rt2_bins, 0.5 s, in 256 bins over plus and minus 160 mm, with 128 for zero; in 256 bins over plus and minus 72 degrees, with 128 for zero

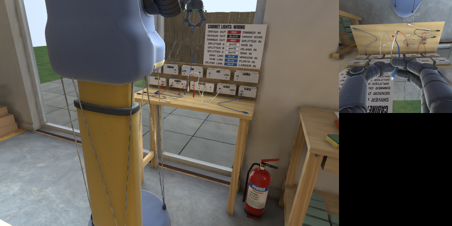R 583 -216 1360, 13 -2 -99, 13 99 0, 0, tips 0 -11 159, 15 -1 157, -15 12 161. Camera -963 -661 1377, 86 34 -37, 38 -93 1

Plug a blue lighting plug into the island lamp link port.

0 128 128 128 128 128 128 255 128 128 128 128 128 128 128 128 128
